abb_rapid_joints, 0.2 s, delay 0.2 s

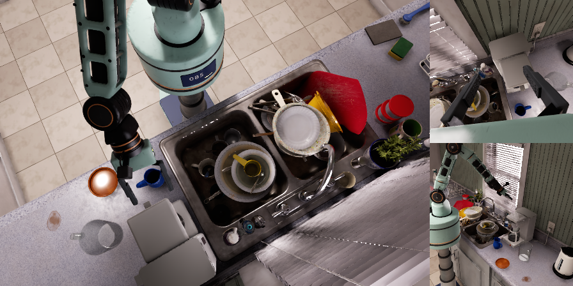R joints 41 16 -1 121 86 24 70, 522 -308 493, 72 -9 -69, -13 -99 0, 80. Torso joints 470. Camera 659 -204 1192, -24 12 -96, 49 87 -1
MoveAbsJ [40.5,16.3,-0.8,121.0,86.1,24.1,69.7], vmax, fine, tool0;
g_MoveTo 80.0;
Set_torso [470.2];

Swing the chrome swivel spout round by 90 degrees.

MoveAbsJ [23.9,21.3,8.9,113.9,94.6,-0.2,85.4], vmax, fine, tool0;
